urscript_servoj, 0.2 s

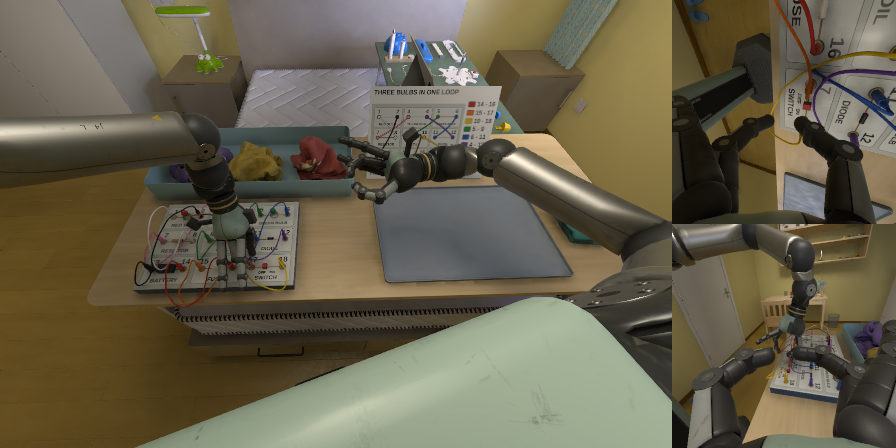R joints 17 66 -24 109 -34 52 141, 476 -173 305, 7 100 0, 100 -7 1, 18, tips 0 -19 129, 23 102 129, 0 17 130, -23 99 132. L joints 101 15 -119 87 -69 31 -39, 481 79 121, -34 -4 -94, 89 -33 -31, 22, tips 0 21 145, 23 -101 131, 0 -19 146, -23 -103 129. Torso joints 768. Base. Head -19 54. Camera 124 -25 685, 55 -19 -81, -32 -95 0
servoj([0.2946, 1.1604, -0.4218, 1.8965, -0.5998, 0.9036, 2.4528]) # right
rq_move(219) # right
set_thumb([0.000, -0.019, 0.129]) # right
set_index([0.023, 0.102, 0.129]) # right
set_middle([0.000, 0.017, 0.130]) # right
set_ring([-0.023, 0.099, 0.132]) # right
servoj([1.7588, 0.2648, -2.0824, 1.5111, -1.1993, 0.5418, -0.6830]) # left
rq_move(210) # left
set_thumb([0.000, 0.021, 0.145]) # left
set_index([0.023, -0.101, 0.131]) # left
set_middle([0.000, -0.019, 0.146]) # left
set_ring([-0.023, -0.103, 0.129]) # left
set_torso([0.768])
set_base([0.000, 0.000, 0.0000])
set_head([-0.3229, 0.9443])

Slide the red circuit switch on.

servoj([0.2958, 1.1600, -0.4226, 1.8955, -0.6005, 0.9039, 2.4525]) # right
rq_move(218) # right
set_ring([-0.023, 0.103, 0.129]) # right
servoj([1.7523, 0.2636, -2.0848, 1.5067, -1.1950, 0.5364, -0.6839]) # left
rq_move(209) # left
set_index([0.023, -0.103, 0.128]) # left
set_base([0.000, 0.000, 0.0003])
set_head([-0.3213, 0.9442])
